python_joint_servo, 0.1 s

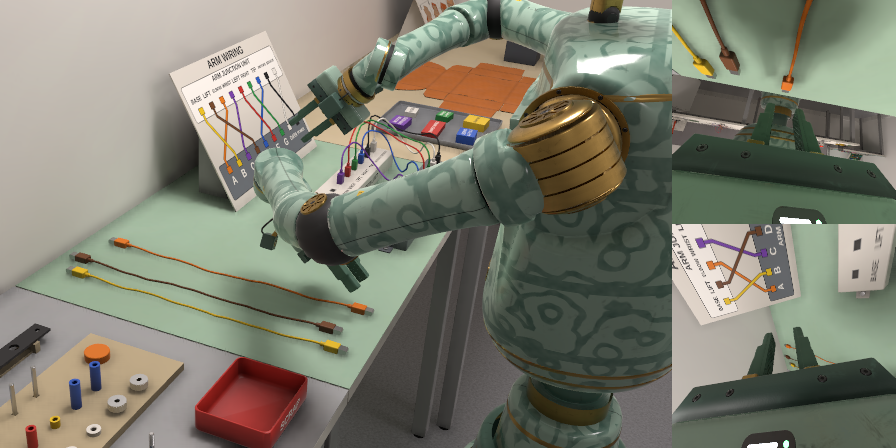R joints 98 52 -104 119 59 -78 15, 564 -219 209, 71 0 -70, -70 -1 -71, 27. L joints 64 1 -76 59 147 -141 -68, 362 1 60, -71 2 -70, -4 -100 1, 27. Torso joints 324. Base. Camera 20 1082 729, 30 -84 -45, -93 -37 7
right.servo_j([1.710, 0.900, -1.811, 2.077, 1.037, -1.367, 0.258])
right.gripper.move(0.027)
left.servo_j([1.119, 0.015, -1.327, 1.029, 2.570, -2.457, -1.182])
left.gripper.move(0.027)
torso.move(0.324)
base.move(0.000, 0.000, 0.000)

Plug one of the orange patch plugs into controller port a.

right.servo_j([1.710, 0.900, -1.812, 2.077, 1.037, -1.367, 0.256])
left.servo_j([1.112, 0.017, -1.323, 1.028, 2.559, -2.452, -1.186])
